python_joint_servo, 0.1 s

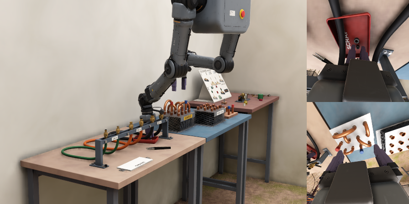R joints 8 2 10 91 1 -100 -11, 476 -327 254, 0 0 -100, 0 -100 0, 94. L joints 10 -8 -17 50 3 -69 25, 380 75 33, -14 -2 -99, 15 -99 0, 17. Torso joints 718. Base. Camera -1073 1828 592, 62 -76 -16, -77 -63 1
right.servo_j([0.148, 0.030, 0.175, 1.596, 0.023, -1.747, -0.199])
right.gripper.move(0.094)
left.servo_j([0.168, -0.144, -0.303, 0.877, 0.054, -1.207, 0.433])
left.gripper.move(0.017)
torso.move(0.718)
base.move(0.000, 0.000, 0.000)

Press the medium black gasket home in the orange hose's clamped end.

left.servo_j([0.096, -0.106, -0.320, 1.090, 0.064, -1.312, 0.425])
left.gripper.move(0.020)
